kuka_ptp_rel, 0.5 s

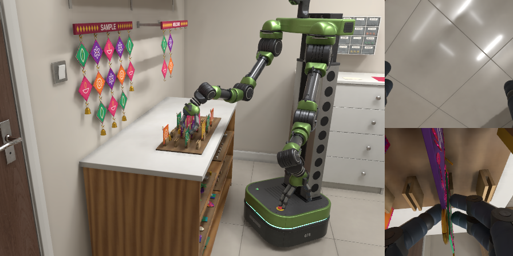R joints -26 43 64 -25 -64 -105, 766 100 843, 29 41 -87, -81 58 0, 4, tips 0 -12 145, 12 10 146, -12 9 146. L joints 41 32 52 -27 -114 -45, 442 594 633, 0 0 -100, -100 0 0, 126, tips 0 75 145, 12 -74 147, -12 -74 147. Torso joints 486. Base. Camera 1370 1629 1423, -36 -88 -32, -93 37 1

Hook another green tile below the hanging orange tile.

R: PTP_REL {A1 0.01, A2 1.81, A3 3.95, A4 1.01, A5 -5.24, A6 -2.59}
R: GRIP(0.0)
R: SET_thumb({thumb_x 0.0, thumb_y 6.4, thumb_z -2.5})
R: SET_index({index_x 0.0, index_y -4.9, index_z -2.1})
R: SET_middle({middle_x 0.0, middle_y -5.4, middle_z -1.8})
